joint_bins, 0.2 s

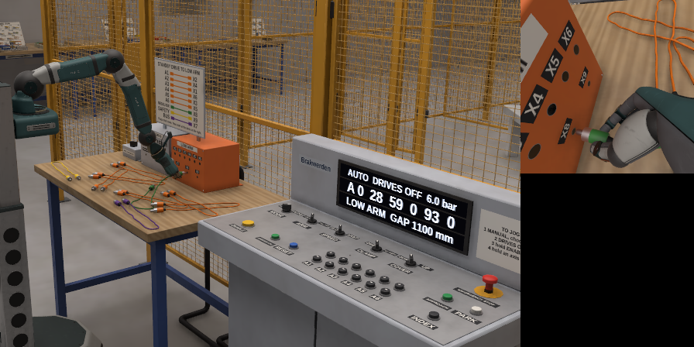R joints 13 70 94 -16 104, 663 -108 916, 66 45 -60, -1 -79 -61, 7, tips 16 31 124, 16 61 125, 7 45 63. Torso joints 867. Base. Camera -905 -2778 1824, 58 76 -28, 80 -60 2

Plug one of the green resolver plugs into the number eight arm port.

128 129 129 121 123 0 128 128 128 128 128 128 128 128 128 128 128 128 128
